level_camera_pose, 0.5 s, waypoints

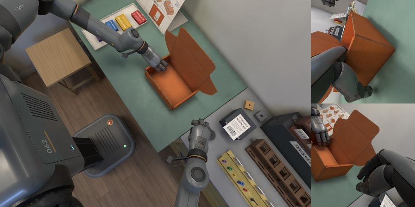R 197 650 55, 15 91 38, 31 -41 86, 7, tips 16 35 124, 24 58 125, 6 58 125, -14 59 121. L 63 790 408, 46 86 21, -61 13 78, 40, tips 16 -19 123, 26 -75 125, 6 -76 124, -15 -76 121. Base. Camera 1595, 5 97 23, 100 -6 0
R549663264515591538531459586007t500500500i500500500m500500500r500500500 L516697352546586521439513578040t500500500i500500500m500500500r500500500 B500500500

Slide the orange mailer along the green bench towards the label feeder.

Ri500499499m500499499 L516693352546586521439513578060t500513501i501487500m500489500r499489500
